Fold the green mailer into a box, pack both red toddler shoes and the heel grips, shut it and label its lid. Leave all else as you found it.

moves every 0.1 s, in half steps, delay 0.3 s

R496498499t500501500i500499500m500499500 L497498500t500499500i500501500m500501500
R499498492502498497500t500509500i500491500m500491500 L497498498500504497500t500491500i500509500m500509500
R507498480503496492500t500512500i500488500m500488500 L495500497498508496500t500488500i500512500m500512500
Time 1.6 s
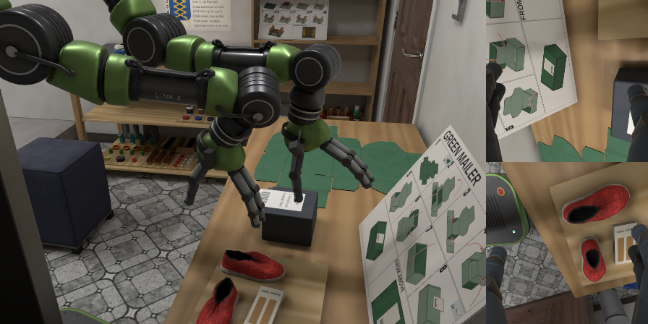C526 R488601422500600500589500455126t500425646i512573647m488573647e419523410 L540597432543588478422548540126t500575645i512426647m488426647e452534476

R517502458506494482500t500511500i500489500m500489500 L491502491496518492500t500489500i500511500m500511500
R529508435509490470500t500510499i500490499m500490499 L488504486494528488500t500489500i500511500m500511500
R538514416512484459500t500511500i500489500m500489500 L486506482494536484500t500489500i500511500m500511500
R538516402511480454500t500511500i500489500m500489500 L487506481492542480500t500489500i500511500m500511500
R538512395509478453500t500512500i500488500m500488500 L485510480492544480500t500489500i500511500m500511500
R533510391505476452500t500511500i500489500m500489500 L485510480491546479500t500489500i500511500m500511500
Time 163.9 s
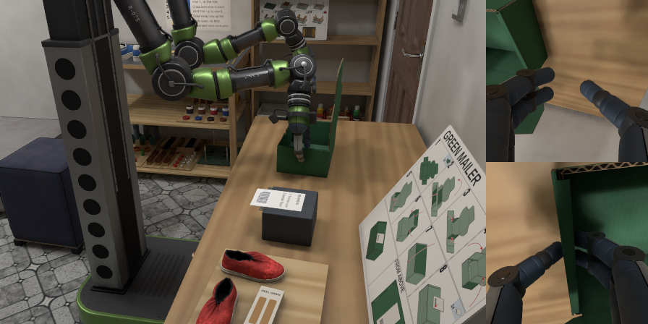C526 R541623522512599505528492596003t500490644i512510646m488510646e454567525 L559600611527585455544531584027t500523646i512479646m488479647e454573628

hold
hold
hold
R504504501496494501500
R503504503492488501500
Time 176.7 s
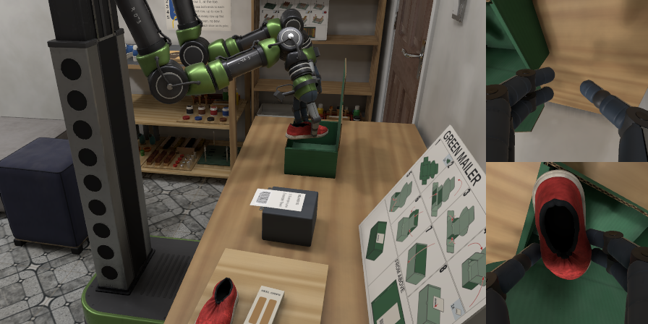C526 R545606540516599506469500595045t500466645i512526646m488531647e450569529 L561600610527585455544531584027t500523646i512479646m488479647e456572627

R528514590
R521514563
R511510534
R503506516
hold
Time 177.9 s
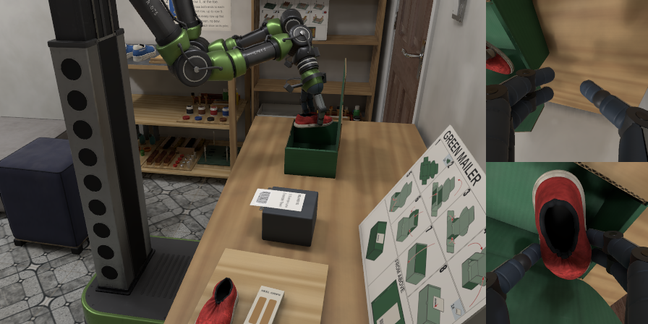C526 R553609564516599506469499595045t500466645i512526646m488531647e460562540 L561600611527585455544531584027t500523646i512479646m488479647e455573627

hold
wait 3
R497508499
R497520499
R497540499
R500558500
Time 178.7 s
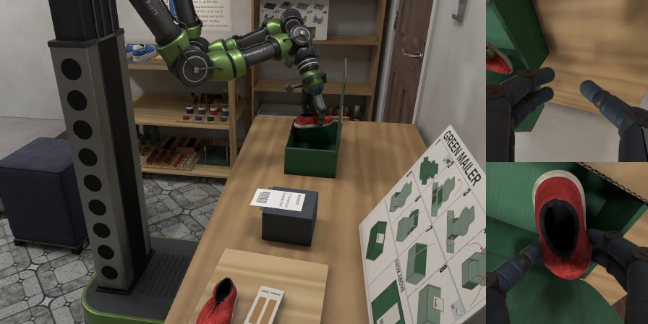C526 R553609563516599506469499595045t500466645i512526646m488531647e460562540 L561600610527585455544531584027t500523646i512479646m488479647e456573627

R500572500499500498500
R500578500
R497574499
R497568499
R497554499
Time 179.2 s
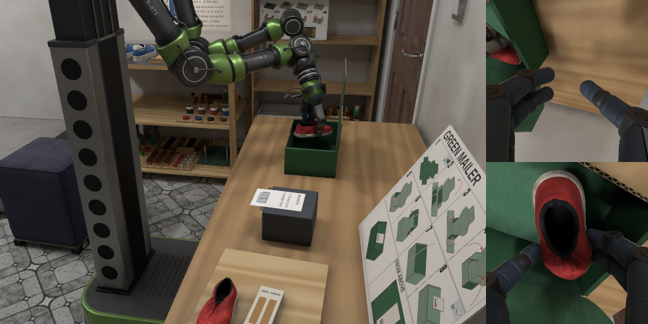C526 R553620563516599506469500595045t500466645i512526646m488531647e460562540 L561600610527585455544531584027t500523646i512479646m488479647e456573627

R497542499
R497528499
R497518499
hold
hold
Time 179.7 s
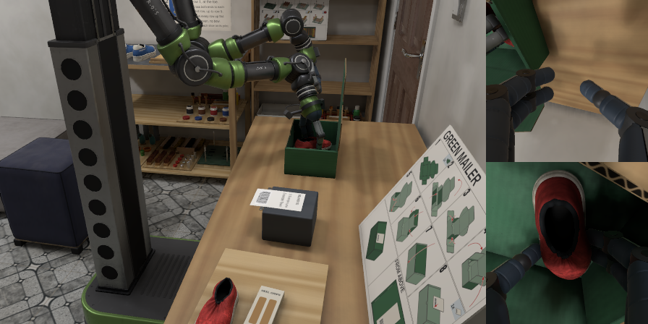C526 R553631563516599506469500595045t500466645i512526646m488531647e461562540 L561600610527585455544531584027t500523646i512479646m488479647e456573627

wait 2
Rt500512497i500491498m500489497
Rt500504499i500497499m500496499
Rt500499500i500501500m500501500
Rt500498500i500502500m500502500
Rt500497500i500503500m500503500
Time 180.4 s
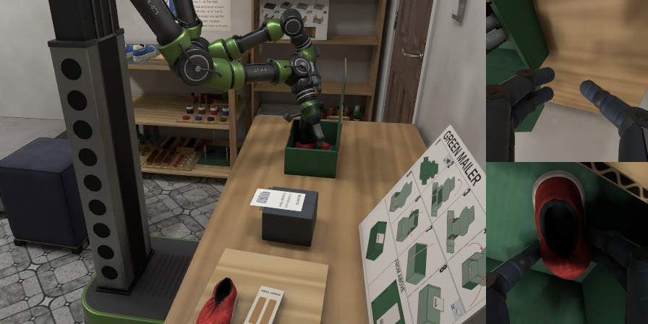C526 R553632563516598506469500595045t500466645i512526646m488531646e461562540 L561600610527585455544531584027t500523646i512479646m488479647e456573627

Rt500496500i500504500m500504500
Rt500496500i500509500m500504500
Rt500499500
hold
Ri500503500
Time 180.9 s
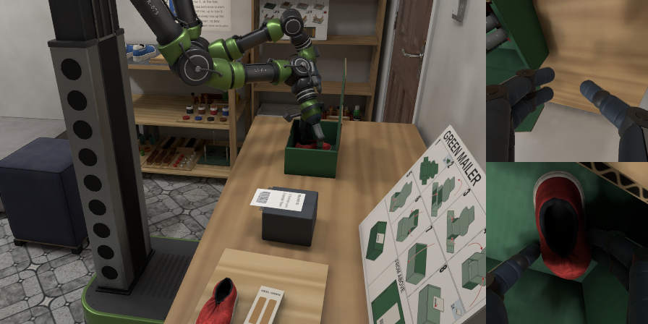C526 R553632563516598506469500595054t500462645i512530647m488535646e461562540 L561600610527585455544531584027t500523646i512479646m488479647e456573627

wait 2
R497496499
R497476499
R497450499
R499428498
R497418499
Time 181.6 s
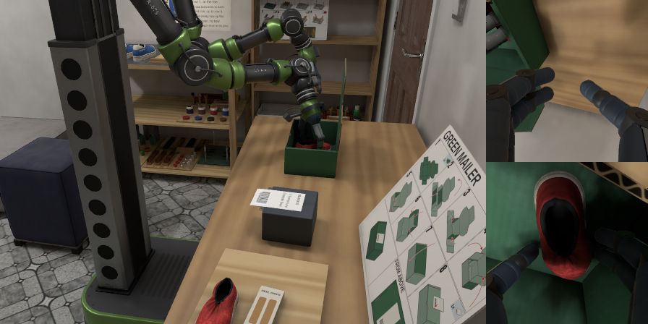C526 R553632563516598506469500595059t500461645i512537647m488537646e461562540 L561600611527585455544531584027t500523646i512479646m488479647e456573627

R497414499
R497418499
R497440499
R499464498
hold
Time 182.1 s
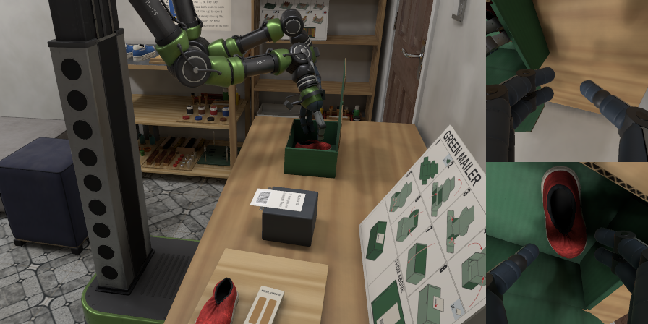C526 R553619563517598506469500595059t500461645i512537647m488537646e460563540 L561600610527585455544531584027t500523646i512479646m488479647e456573627

hold
hold
hold
R490488489t500496500i500505500m500505500
R481478475t500495500i500506500m500506500
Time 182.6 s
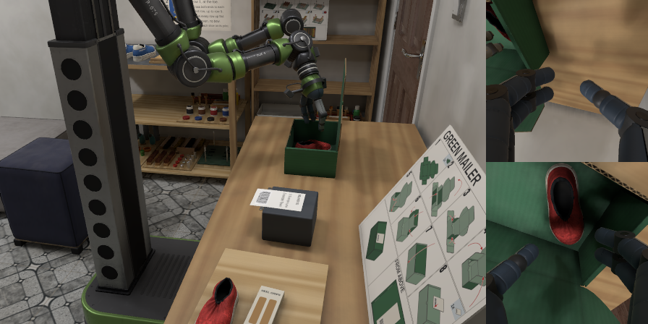C526 R553613563516598506469500595059t500461645i512537647m488537646e460562540 L561600610527585455544531584027t500523646i512479646m488479647e456573627

R469468443
R459466414
R455474384
R454482368
R455488357
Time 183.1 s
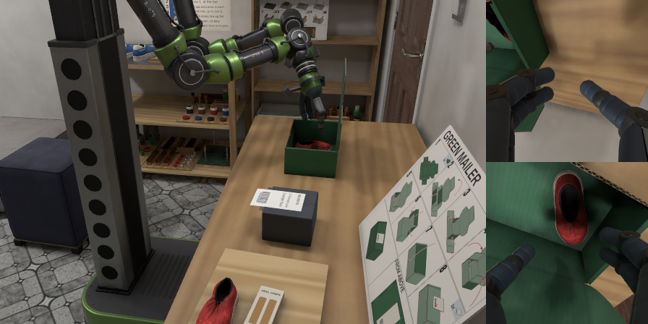C526 R550609557516598506469500595069t500456645i512542647m488542646e456565536 L561600611527585455544531584027t500523646i512479646m488479647e456573627

R456490354 L497498499
R458492352
R456492352
R456494352498502501500
R455494357498504501500
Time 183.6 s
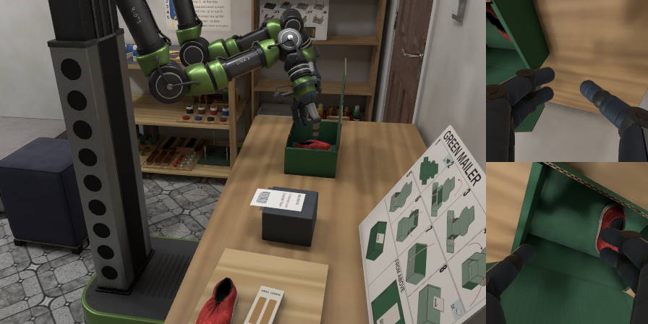C526 R542607531516598506468499595069t500456645i512543647m488543646e445570526 L561600610527585455544531584027t500523646i512479646m488479647e456573627

R457494363500512500500
R456496373499522498500
R456498384501534497500
R454500393501542497500
R454500399501548497500
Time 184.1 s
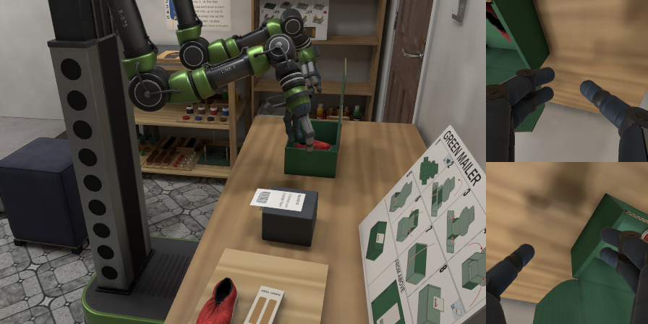C526 R533606502517598506475499597069t500456645i512543647m488543646e436572520 L561600610527585455544531584027t500523646i512479646m488479647e455573627

R453500402501550497500
R453500402501552497500
R453500402501552497500
R455500401501552497500
R455502403501552497500
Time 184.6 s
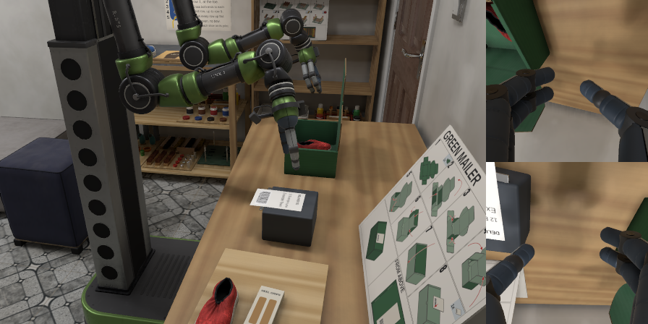C526 R526606484520598502502497600069t500456645i512543647m488543646e433573517 L561600610527585455544531584027t500523646i512479646m488479647e456573627

R455500403501552497500
R454502404501554497500
R453500402501554497500
R454502404501554497500
R455500403501552497500
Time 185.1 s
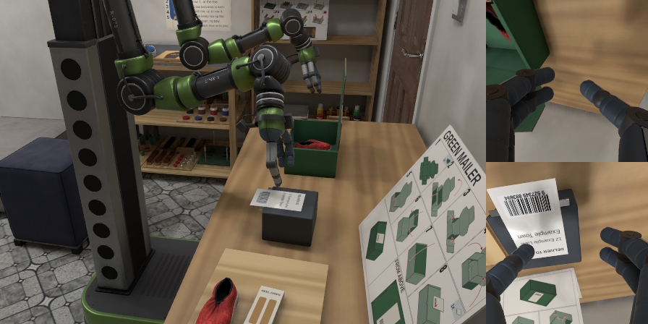C526 R518606466521598497536495593069t500456645i512543647m488543646e434573514 L561600610527585455544531584027t500523646i512479646m488479647e456573627

R455500403501552497500
R455500403501552497500
R455500401501552497500
R454500404503552497500
R455500403503552497500
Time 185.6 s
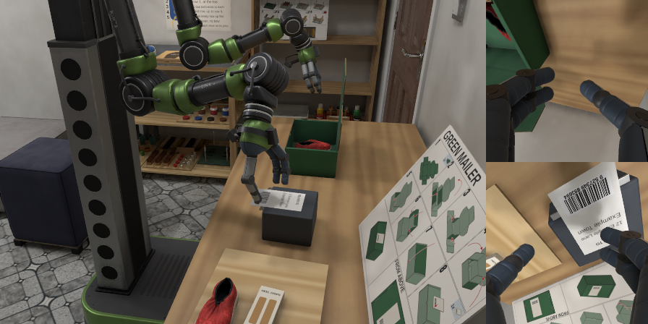C526 R509607447521597491565493575069t500456645i512543647m488543646e437572509 L561600610527585455544531584027t500523646i512479646m488479647e456573627

R455500403503552497500
R455500403501552497500
R455500403501552497500
R455500403501552497500
R455500403501554497500
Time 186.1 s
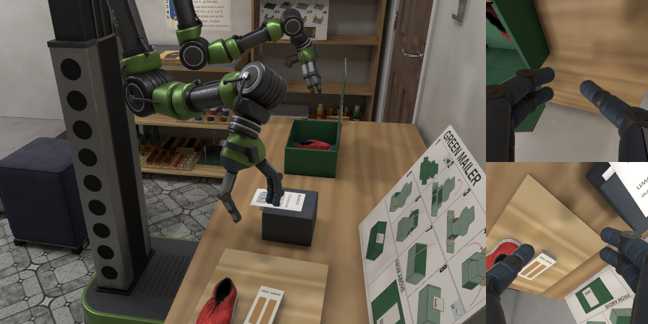C526 R501607428519597486587490549069t500456645i512543647m488543646e442569500 L561600610527585455544531584027t500523646i512479646m488479647e456573627

R455500403501554497500
R455500403501552497500
R456502405501552497500
R460510412503552497500
R465522421504552499500
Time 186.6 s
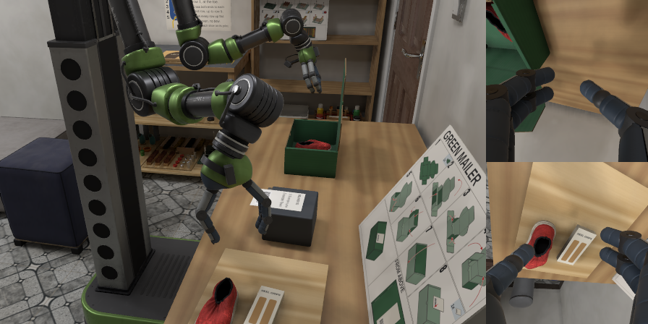C526 R493608409515597481598488516069t500456645i512543647m488543646e447564488 L561600610527585455544531584027t500523646i512479646m488479647e455573627

R476536432504552501500
R484546444504548501500
R488544458503542501500
R491536472503532501500
R492522484
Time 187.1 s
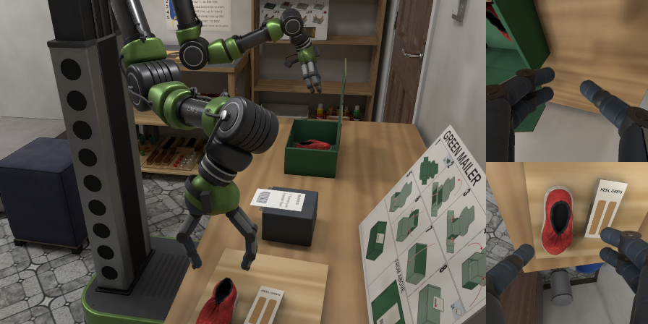C526 R487613394509598480598487482069t500456645i512543647m488543646e451556474 L561600610527585455544531584027t500523646i512479646m488479647e455573627

hold
R497502499500504500500
hold
hold
hold
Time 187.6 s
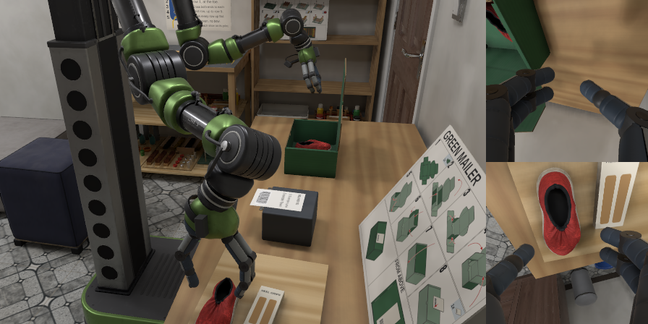C526 R486618390506598480594488469069t500456645i512543647m488543646e453551468 L561600610527585455544531584027t500523646i512479646m488479647e455573627

hold
hold
R499496504
R498496507
hold
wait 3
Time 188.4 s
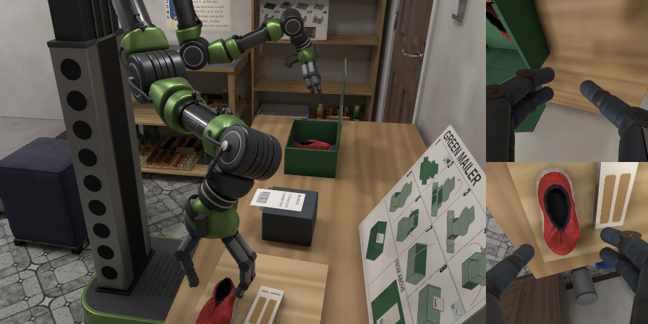C526 R486618390505598480594488468069t500456645i512543647m488543646e453551468 L561600610527585455544531584027t500523646i512479646m488479647e455573627

R499506503
R499518503500498500500
R499536503
R499550503500496500500
R499556503
R497552503
R497540503
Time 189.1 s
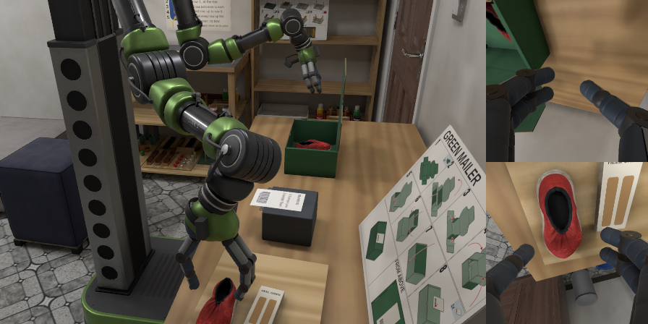C526 R486621390505598480594488469069t500456645i512543647m488543646e453550468 L561600610527585455544531584027t500523646i512479646m488479647e455573627

R499528503
hold
R499506503
hold
hold
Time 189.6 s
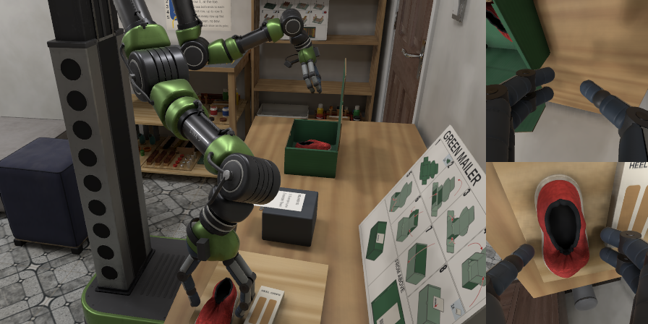C526 R486630390506598480595489470069t500456645i512543647m488543646e455548466 L561600610527585455544531584027t500523646i512479646m488479647e455573627

Rt500505500i500496500m500496500
Ri500495500m500495500
Rt500505500i500495500m500495500
Rt500505500i500495500m500495500
Rt500505500i500495500m500495500
Rt500505500i500495500m500495500
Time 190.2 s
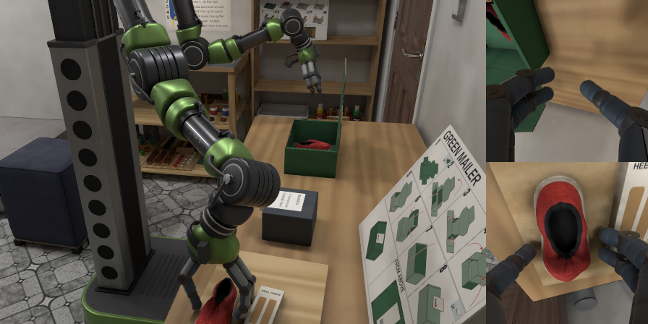C526 R486631390506598480595488470062t500460645i512539647m488539646e455548466 L561600610527585455544531584027t500523646i512479646m488479647e455573627

Rt500505500i500495500m500495500
Rt500505500i500495500m500495500
Rt500505500i500495500m500495500
Rt500499500i500495500m500499500
Rt500499500i500495500m500501500
